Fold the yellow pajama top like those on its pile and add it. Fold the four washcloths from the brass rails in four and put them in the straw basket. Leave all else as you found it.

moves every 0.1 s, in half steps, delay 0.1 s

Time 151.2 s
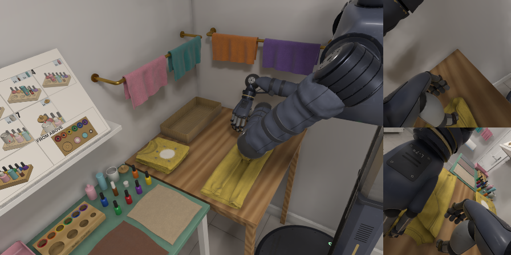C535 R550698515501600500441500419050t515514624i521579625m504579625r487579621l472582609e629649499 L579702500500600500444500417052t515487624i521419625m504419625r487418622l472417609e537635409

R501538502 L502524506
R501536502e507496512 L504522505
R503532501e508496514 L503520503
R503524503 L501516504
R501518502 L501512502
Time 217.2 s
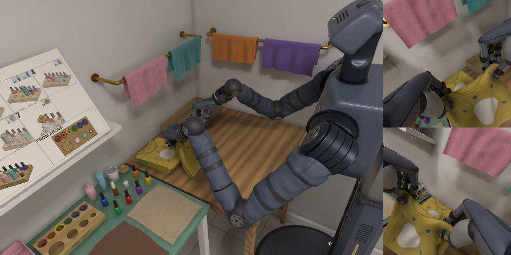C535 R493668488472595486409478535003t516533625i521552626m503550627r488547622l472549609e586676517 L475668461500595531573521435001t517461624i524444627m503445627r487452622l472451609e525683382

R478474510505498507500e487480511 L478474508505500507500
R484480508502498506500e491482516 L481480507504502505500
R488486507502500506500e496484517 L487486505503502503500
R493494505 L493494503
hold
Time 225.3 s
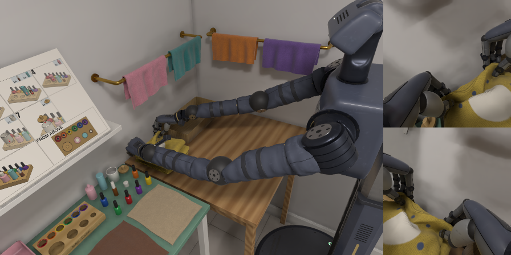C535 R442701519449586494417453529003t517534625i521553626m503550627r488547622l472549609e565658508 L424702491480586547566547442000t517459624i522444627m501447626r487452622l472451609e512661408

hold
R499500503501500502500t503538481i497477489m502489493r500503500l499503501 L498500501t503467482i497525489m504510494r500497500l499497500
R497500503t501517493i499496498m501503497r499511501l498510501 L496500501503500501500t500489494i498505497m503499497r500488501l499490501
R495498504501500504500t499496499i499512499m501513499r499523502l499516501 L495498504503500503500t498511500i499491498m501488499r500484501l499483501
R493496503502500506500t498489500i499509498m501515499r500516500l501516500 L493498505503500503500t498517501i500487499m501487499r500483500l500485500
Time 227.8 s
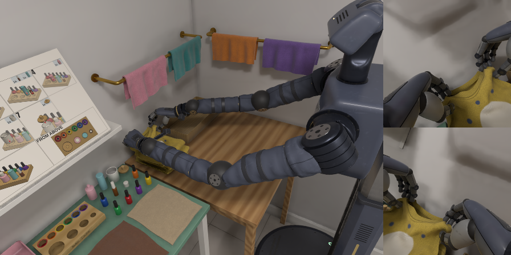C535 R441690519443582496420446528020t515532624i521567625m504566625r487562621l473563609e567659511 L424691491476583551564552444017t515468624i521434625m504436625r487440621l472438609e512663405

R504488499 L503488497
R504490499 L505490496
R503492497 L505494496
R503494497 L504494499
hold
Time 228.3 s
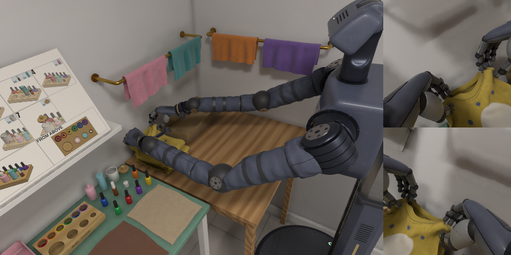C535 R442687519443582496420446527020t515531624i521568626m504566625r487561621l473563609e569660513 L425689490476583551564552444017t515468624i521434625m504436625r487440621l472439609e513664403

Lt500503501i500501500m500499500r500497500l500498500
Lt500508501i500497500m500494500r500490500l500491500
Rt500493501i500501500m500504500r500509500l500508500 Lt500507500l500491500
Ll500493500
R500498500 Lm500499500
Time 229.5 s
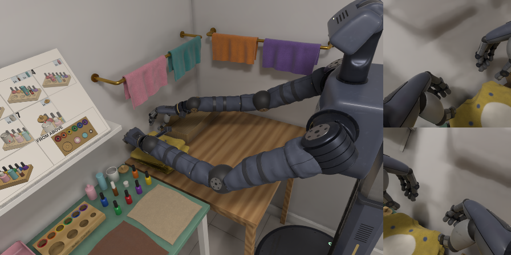C535 R443687519445583496419448528025t515527625i521566626m504567625r487568621l473569609e569660513 L425689490477583550564552444027t515474624i521432625m504432625r487433621l472431609e513665403

R522502492498502490500t500511497i500495498m500499499 L523500493491498493500t500492498i500504499m500503499r500501500l500501500
R526504490499502485500t500501500i500499500m500499500l500499500 L526504490490498491500t502480493i500511497m500506498
R525506488498502484500i500500501 L526504490488498492500t500499500i500501500m500501500
R525508486498500484500t500495501i500502501 L526506490488500492500t501494499i500504500m500503500
R525510488497500486500 L526510490488500490500t499513504i500494502m500499501
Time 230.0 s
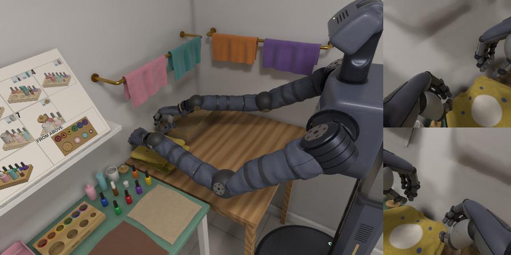C535 R449688516455589495414458530018t515531624i521564625m504565625r487565621l473567609e572663515 L432689488482589542568542440007t516461621i521440624m504437624r487435621l472433609e515668401

R524510489497502486500 L524510491488498490500m500499501e498502488
R519510488498502484500 L524510491488498490500e492498486
R517510487498500484500 L522512490486500490500e490494485
R516512485497500482500 L522514490485500489500e492494490
R517518487497500482500 L520516490487500488500
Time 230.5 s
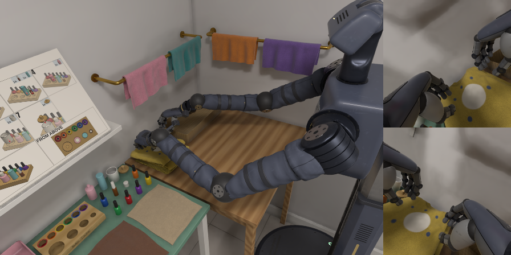C535 R455691512467594493410471531020t515529624i521564626m504565625r487565621l473567609e573664516 L439693485490595531572528437019t515470624i521436625m504436625r487435621l472433609e514669397

R517520487497500482500 L520520490487500488500
R514524491497502480500 L518524491485500489500
R510524492496502482500 L515524494485500489500
R506524493498500488500 L509524496490500491500
R505526496499500492500 L506526498494500496500
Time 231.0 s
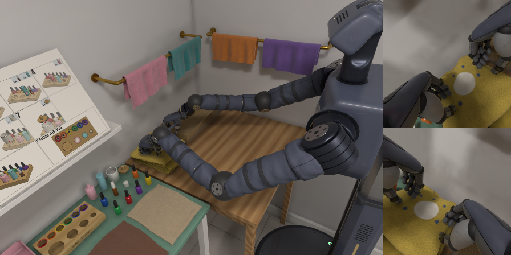C535 R459698510483598491406487533020t515529624i521564626m504565625r487565621l473567609e571662514 L443699482500598519575512435020t515471624i521436625m504436625r487435621l472433609e514668398

R504526499 L504526499
R502526499 L502522499
R502522499 L502518499
R500516500 L502516499
hold
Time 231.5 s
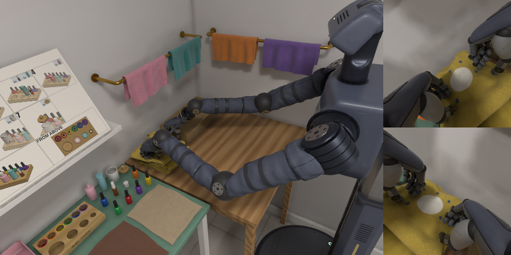C535 R460703509485598491406489533020t515530624i521565626m504564625r487565621l473567609e570663512 L444703482501598517575511434019t515470624i521436625m504436625r487435621l472433609e514669399

R498510501 L498512501499500498500t500501501
Rt499499501 L498512501t500502501r501499500
hold
R500510500 Lt500502501
L499512498t500503501
R502512499 L503512497r499500500
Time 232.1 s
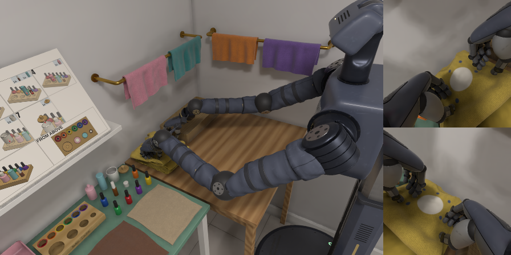C535 R460703509485598491406489533020t515530625i521565626m504564625r487565621l473567609e570663512 L444704482501598517575511434019t515469624i521435625m504436625r488435621l472433609e514669399

R506510498 L505514496
R507510497i500499499 L506514493t500504501
R509512495t500497500 L508512493
R509510495 L510512492t500506502
R511510494t500494501i500500501 L510512492t500507502
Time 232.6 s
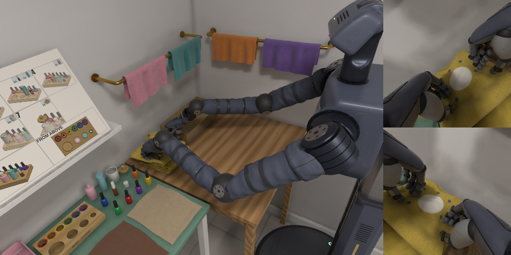C535 R461703508485598491406489533016t515533624i521564625m504565625r487565621l473567609e571664513 L445704481501598518575511434017t515467624i521435625m504435626r487435621l472433609e515670397

R511508494t500493501m500499500 L510512492t500509502
R509508495t500492501 L508512493t499510501
Rt500491502 L509512495t499511501
Lt499511501m501501499
Rt500491502i500500499m500499500 Lt500511502
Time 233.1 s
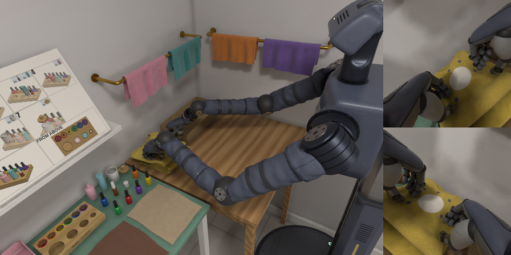C535 R463703507485598491406489533018t515532623i521564626m504565625r487565621l473567609e573666513 L447704480501598518575511434017t515468624i521435625m504435626r487435621l472433609e516671396

R504510499m500499500 Lm500502499
Rt500491502i500501500 Lt500507501m499500500r500503500l500503500
Lt500498500i500503499m500501500r500506500l500505500
Rt500490502 Lt501493499i500505499m500502500
Lt501493499
Ll501502500
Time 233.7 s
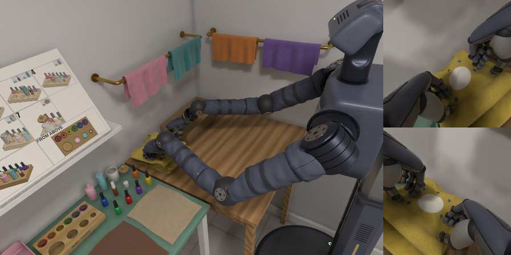C535 R463703507485598491406489533019t515530624i521564625m504564625r487565621l473567609e573666513 L447704480501598518575511434014t515466623i521438625m504435625r487439622l472437609e516672395

Lt500498500m500502500r500502500l500502500
Lt500501500r500503500l500502500
Rt500490502 L499510498t500502500l500502500
hold
Rt499490501 Lt499502501i500499501
Lt499503501
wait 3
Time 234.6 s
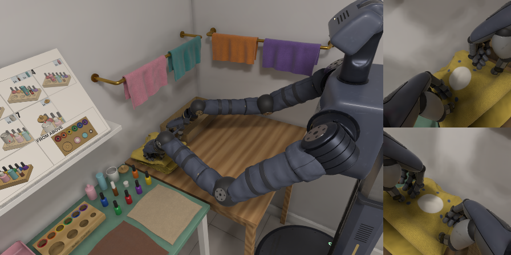C535 R463703507485598491406489533020t515529624i521564625m504564625r487565621l473567609e573666513 L447704480501598518575511434012t516465623i521440625m504437625r487442622l472441609e516672395

hold
Rt499492501
hold
R502508499t499486501i500505500m499506500r500505500l500505500 L499508498
R502500499m499507500 L499500498t499505501i500497500m500498500r500497500l500497500
R500488500t499486501i500505500m499507500 L499490498t499508501i500494500m500495500r500492500l500492500
R500476500t499489501m500505500e498488511 L497474499t499510501i500492500m500494500r501490500l500491500
R502462499501500502500i500501500m501501500 L499460498501500502500t500508500r500491500l500491500
R507452502505502507500t500503500i500499500r500496500l500497500 L503452497505500507500t500505500r500495500
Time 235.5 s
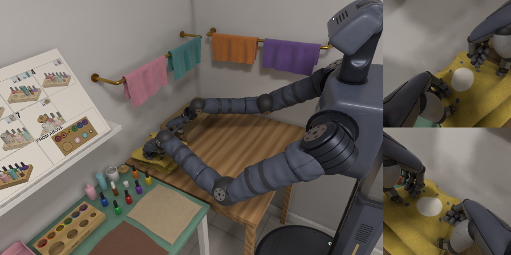C535 R463702507486599490406490533037t515518625i521569625m503571625r487570621l473571609e573665514 L447702480502599517575510434020t515470624i521435625m504434625r487437622l472436609e515671395

R514450503506504511500t501515498i500496500m501497500r500495500l500496500 L505452492506498511500t500502500l500497500
R523454504507504512500t502524495i500492498m500496499 L509454484507498512500
R530456506507504512500t501507499i500498500m500499500l500498500 L512456476507500512500
R534462506507504512500t500495501i500504501r500504500l500504500 L513462472506500511500t500499500
R535468508506504511500i500505501 L514466474506500511500
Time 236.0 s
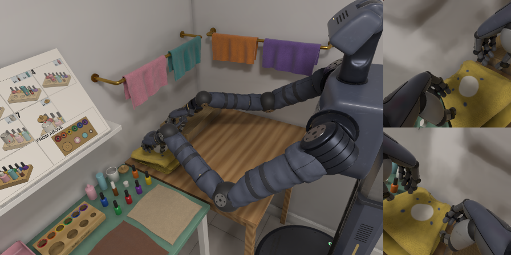C535 R466690508478597495408481535019t516532623i521564624m504568625r487566621l472568609e578666519 L448690477494597521574519436030t515476624i521431625m504431625r487430622l472429609e516673390

R531478508505504507500 L511476479505500507500
R521484505504502505500 L509484484504500505500
R511492502
L501498497
hold
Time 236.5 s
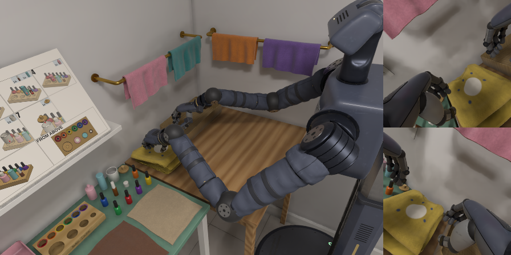C535 R474683510470595501411472536030t515524624i521569625m504569625r487570621l472572609e584669523 L451683472486596526573528437029t515476624i521431625m504431625r487430622l472429609e517675383

hold
E498497
E481479
E453448
E423416
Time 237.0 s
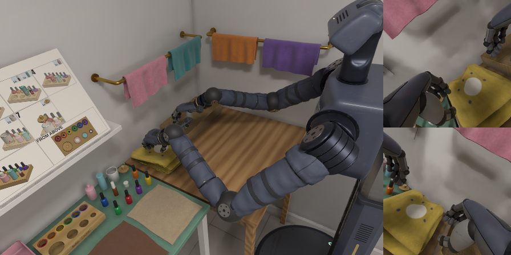C535 R474682510470595501411472536030t515524624i521569625m504569625r487570621l472572609e584669523 L451683472486596526573527437029t515476624i521431625m504431625r487430622l472429609e517675383

E405396
R500500500 E406396
E425417
hold
hold
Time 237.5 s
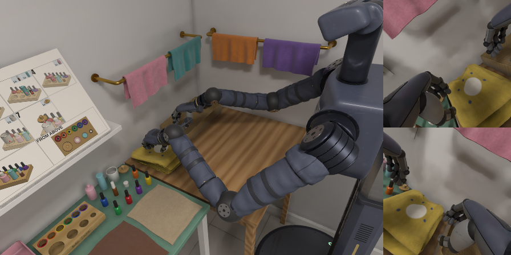C535 R474683510470595501411472536030t515524624i521569625m504569625r487570621l472572609e584669523 L451683472486596526573527437029t515476624i521431625m504431625r487430622l472429609e517675383

hold
hold
hold
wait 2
R502500501496502502500t500496500i500504500m500504500r500504500l500504500 L500500497504498498500t500504500i500496500m500496500r500496500l500496500
R503498503492506504500 L498498496507494495500
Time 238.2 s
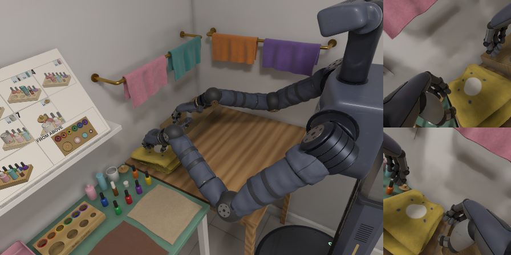C535 R474683510470595501411472536030t515524624i521569625m504569625r487570621l472572609e584669523 L451683472486596526573527437029t515476624i521431625m504431625r487430622l472429609e517675383

R506496505488510508500 L499498494512492492500
R508494506485512511500 L499496494516490490500
R512494507481514513500 L498496493520488488500
R512492507479516513500 L496494492521486487500
R511494509477516515500 L498496490521484487500
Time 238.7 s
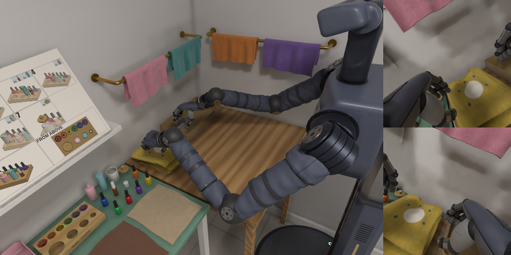C535 R475681511463592493417470547038t515520624i521573625m504573625r487574621l472576609e587673522 L451682471491593536579529446037t515479624i521427625m504427625r487426622l472425609e519678383

R509494508477516515500 L498494490521484487500
R511494506479516513500 L498496490521486487500
R511494506479516513500e520518491 L498496490521486487500
R511494506479516513500 L499498492521484487500
R512496507479516513500 L499496492521484487500
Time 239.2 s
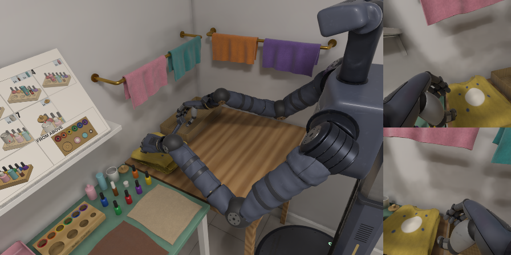C535 R477679512450585482428471563038t515520624i521573625m504573625r487574621l472576609e593678519 L450681469496585552588527462037t515479624i521427625m504427625r487426622l472425609e524682382

R511496506477516515500 L499496492523486485500
R511494506477516515500 L498496490523486485500
R509494505479516513500 L499498492520486485500
R511494506479516513500 L499496492521484487500e519512502
R511496506480516515500 L499498492521484487500e515510491
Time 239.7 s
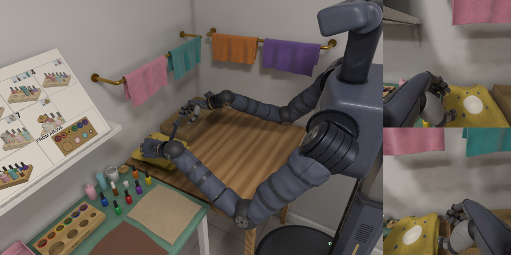C535 R479677514437573474442477578038t515520624i521573625m504573625r487574621l472576609e598684514 L450680467499573568596521479037t515479624i521427625m504427625r487426622l472425609e530686383

R512496505480516515500e517514488 L499498492521486487500e509508486
R510496503479516513500e517510498 L499496492521486487500
R511494506477516515500e516510493 L499496492521486487500
R511494506477516515500e515510489 L501498493521484487500e517510498
R511496506479516513500e515508494 L501498493521484487500e510506485
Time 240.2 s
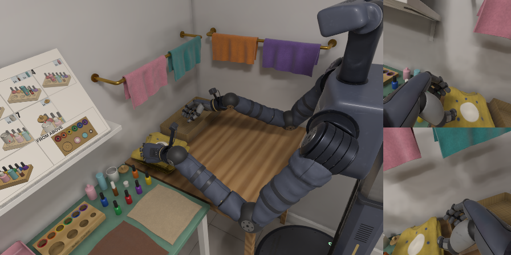C535 R482676515424558471457488589038t515520624i521573625m504573625r487574621l472576609e602688510 L449678465497559581599511496037t515479624i521427625m504427625r487426622l472425609e534689383

R509494505479516513500e514506499 L499496492521486487500e507504482
R510496503479516513500e513506497 L499498492523486485500e509506489
R509496505477516515500e511510486 L501498493523486485500
R509494505477516515500e510510485 L501498493521486487500e517508501
R510494503479516513500e510508490 L499498494521486487500e512506495
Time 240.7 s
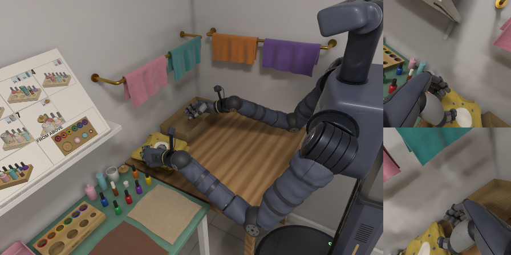C535 R484674517412540474473504596038t515520624i521573625m504573625r487574621l472576609e606690509 L449677464491541591599495512037t515479624i521427625m504427625r487426622l472425609e538691380

R510494503479516513500e509506495 L499498492520484485500e509506492
R509496505479516513500e508504496 L501496493520484485500e511506493
R509496505480516515500e508504496 L502496494521486487500e512506495
R509496502481514513500e507502501 L501498496520486488500e511504496
R507496501483512512500e505500504 L501498496517488488500e508504496
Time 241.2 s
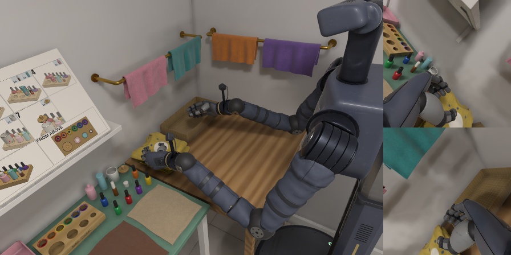C535 R486672518405523481485520597038t515520624i521573625m504573625r487574621l472576609e608692507 L449675462482524595595479523037t515479624i521427625m504427625r487426622l472425609e541692379

R506496502485510509500e503500505 L500498497515492491500e504502495
R503496503489508507500 L500498497511494493500e504502495
R502498501e502500501 L500500497505496497500
Re502498504
hold
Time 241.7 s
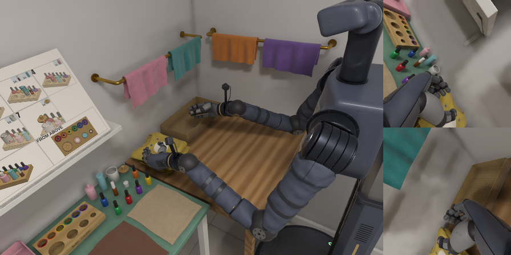C535 R488670519402514486491530595038t515520624i521573625m504573625r487574621l472576609e608692507 L449675461476514596591470527037t515479624i521427625m504427625r487426622l472425609e542693378

hold
L500498500
R500492500e500494500 L500492500e498492499
R500480500e500482500 L500480500e498480499
R501466498e500466500 L500466500e500466500
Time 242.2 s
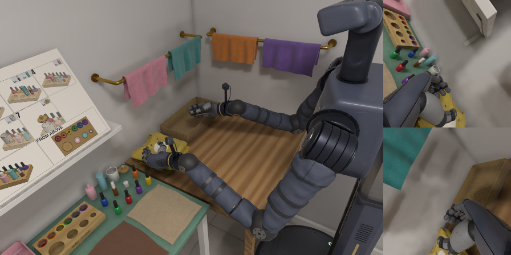C535 R488669519402514486491530595038t515520624i521573625m504573625r487574621l472576609e609691507 L448673461476514596591470527037t515479624i521427625m504427625r487426622l472425609e542693378

R501456498e500458500 L502456501e499458502
R500446500e496454502 L502446501e497454503
R500446500e496456502 L501448498e497456500
R500454500e499458502 L500454500e499458502
R500460500e500460500 L500460500e500458500
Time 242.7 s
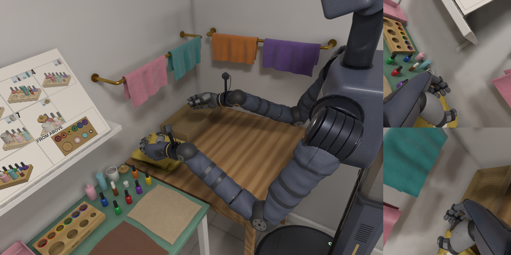C535 R488657519402514486491530595038t515520624i521573625m504573625r487574621l472576609e608681508 L449661461476514596591470527037t515479624i521427625m504427625r487426622l472425609e542682378

R500460500e501458498 L500458500e500458500
R500458500e501458498 L500458500e500458500
R501460498e503458500 L500460500e500458500
R500458500e502458501 L500458500e500458500
R500458500e502458501 L501458498e501458498
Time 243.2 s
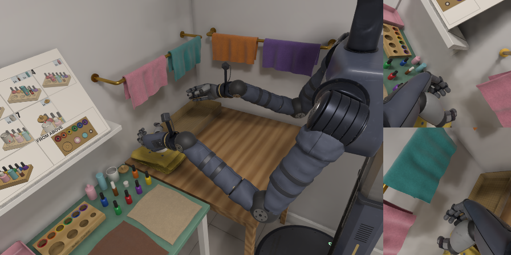C535 R488646519402514486491530595038t515520624i521573625m504573625r487574621l472576609e608669508 L448650461476514596591470527037t515479624i521427625m504427625r487426622l472425609e542671378

R500458500e500458500 L501458498e501458498
R500460500e503458500 L500460500e500458500
R500466500e504460498 L500464500e501458498
R500476500e507466498 L500476500e504466498
Le504482498
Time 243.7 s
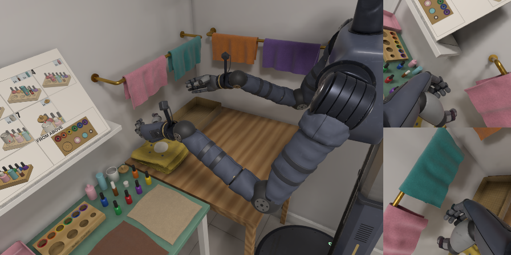C535 R488635519402514486491530595038t515520624i521573625m504573625r487574621l472576609e608658508 L449639461476514596591470527037t515479624i521427625m504427625r487426622l472425609e542659378

hold
hold
hold
L500496500
Rt500503500i500497500m500497500r500497500l500497500 L500496500t500499500m500499500r500502500l500501500
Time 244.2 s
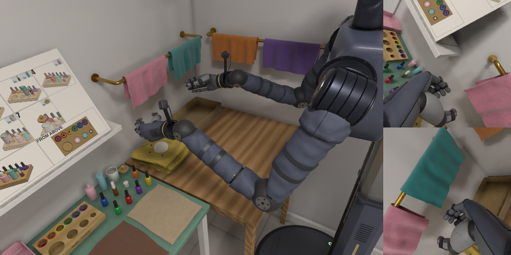C535 R487635519402514486491530595038t515520624i521573625m504573625r487574621l472576609e608656507 L448639461476514596591470527037t515479624i521427625m504427625r487426622l472425609e542657378

R496494505502500501500t500507499m500499500 L495494503500500503500t501495500i500502500m500501500
R488490508505500504500t500502500m500498500 L486492507502500504500t500499500m500502500
R480488512508498506500t500506499i500497500 L480486512504500508500t500494499i500503500m500501500l500501500
R473488514509498505500t500498500i501500500 L475484515504500511500t500501500i501500500m500501500
R467486515511500506500i500501500 L469482519503500515500i500499500
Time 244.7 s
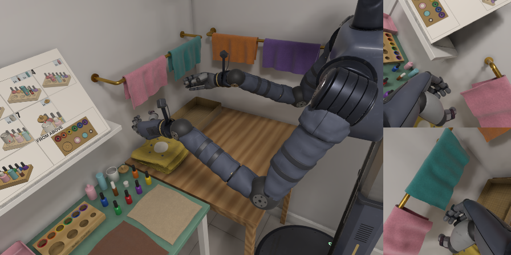C535 R484633521402512486490526596029t515526624i521569625m504571625r487571621l472573609e607655508 L445637463476512596593473526031t515475624i521430625m504428625r487428622l472426609e540656379

R463486514512500507500 L468484520503502515500i500499500
R464490512514498509500e476488507 L469488519504502517500
R463492511514498509500e476488507 L469492519504500514500
R461498510509500505500 L473496524502500510500
R459500505504500501500 L475498531
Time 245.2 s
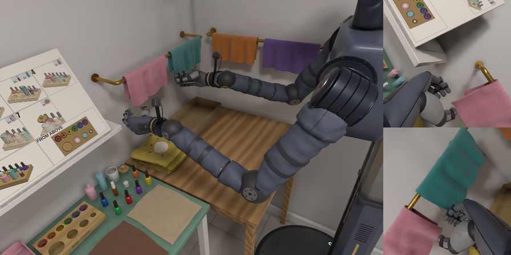C535 R474630524401507486487514598032t515523624i521570625m504571625r487571621l472573609e600652509 L437633468476505597596485525033t515477624i521429625m504429625r487428622l472426609e534653382

R456500500 L480502538
R457502496 L489502542
R465502489 L500500541502500501500
R475502487 L506500534
R485500487 L509500523
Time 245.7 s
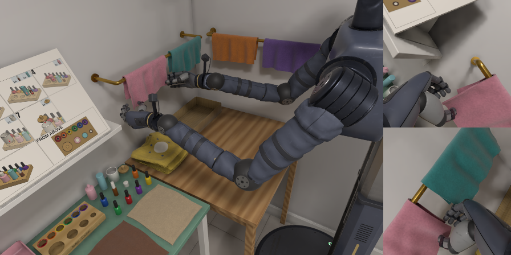C535 R464631523401507486487513598032t515523624i521570625m504571625r487571621l472573609e591649506 L434634479476504597596487524033t515477624i521429625m504429625r487428622l472426609e531650391

R493500489 L511498515
L508500506
R500500497
hold
hold
hold
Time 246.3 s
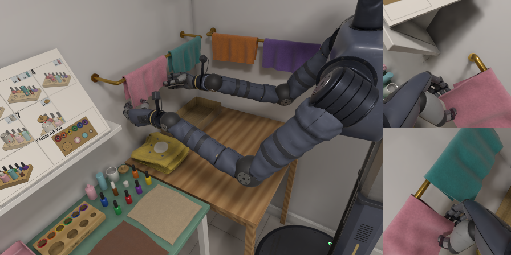C535 R462631521401507486487513598032t515523624i521570625m504571625r487571621l472573609e589649504 L435634481476504597596487524033t515477624i521429625m504429625r487428622l472426609e533650395

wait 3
Rt500504500i500495500m500496500r500496500l500495500 Lt500496500i500505500m500504500r500505500l500505500
hold
Ri500495500m500496500r500496500l500495500 Lt500496500i500505500m500504500r500505500l500505500
Rt500503500i500495500m500496500r500496500l500494500 Lt500497500i500505500m500504500r500505500l500505500
Ri500495500m500496500r500496500l500494500 Lt500497500i500505500m500504500r500505500l500505500
Rt500503500i500495500m500496500r500496500l500494500 Lt500497500i500505500m500504500r500505500l500506500
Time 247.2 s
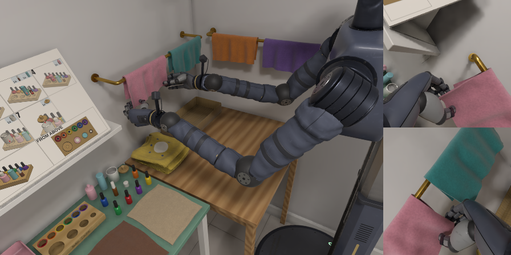C535 R462631521401507486487513598022t515527624i521564625m504565625r487565621l472566610e589649504 L435634481476504597596487524023t515473624i521435625m504434625r487435622l472433609e533650395

Rt500503500i500495500m500496500r500496500l500494500 Lt500496500i500505500m500504500r500506500l500506500
Rt500503500i500495500m500496500r500496500l500494500 Li500505500m500504500r500506500l500506500
Rt500504500i500494500m500495500r500495500l501494500 Lt500496500i500505500m500504500r500506500l500506500
Ri500494500m500495500r500495500l501494500 Lt500496500i500505500m500504500r500506500l501506500
Rt500504500i500494499m500495500r500495500l500494500 Lt500496500i500506500m500504500r500506500l501506500
